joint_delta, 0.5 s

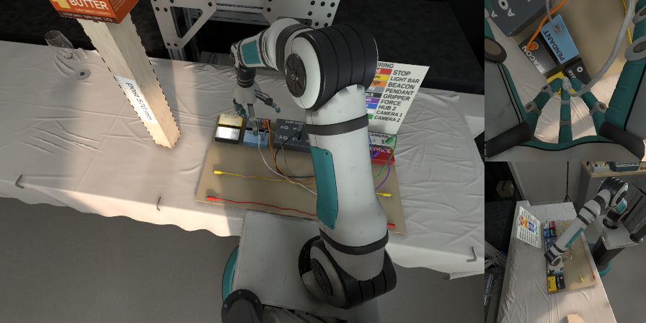R joints -29 39 88 -3 56 -66, 578 275 191, -4 -6 -100, -11 99 -6, 84, tips 0 -118 127, 112 -37 129, 11 9 147, -9 14 147, -8 -7 145. Torso joints 662. Base. Camera 6 199 869, 46 8 -88, 17 -99 0

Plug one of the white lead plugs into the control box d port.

R650481534501517654485t500500500m491493494r499500500l508506495 B500500500
